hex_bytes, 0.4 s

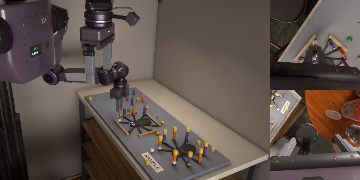R -83 247 670, 0 100 0, -24 0 -97, 110. L -52 646 1222, 0 100 0, 47 0 88, 12. Base. Camera 745, 2 40 91, 100 -4 0

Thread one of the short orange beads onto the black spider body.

8008008008008008000007F480597A800800800FF3800800800
